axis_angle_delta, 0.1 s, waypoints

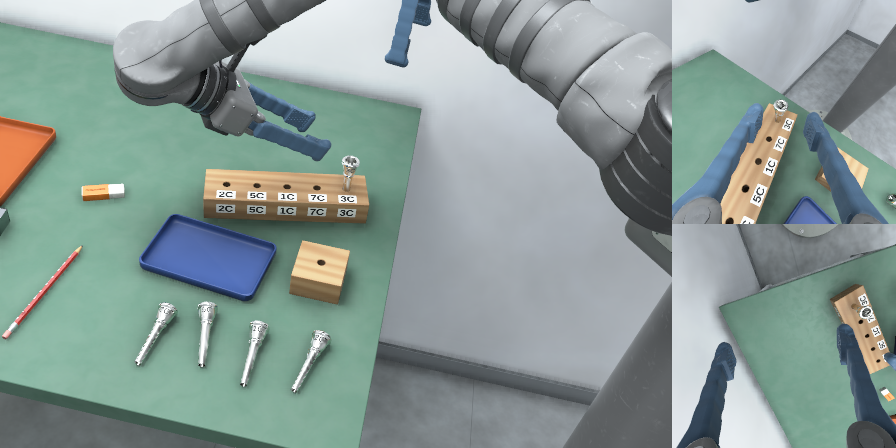R 558 136 230, 0 0 -100, -65 76 0, 124. L 479 346 159, -15 -83 -54, -98 18 0, 52. Camera -210 781 767, 59 -43 -69, -50 -86 11

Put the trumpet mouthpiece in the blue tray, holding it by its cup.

right position: -0.1 -0.1 0.0
left position: 0.2 -1.3 -1.4; rotation: -0.48 0.07 0.87 0.5
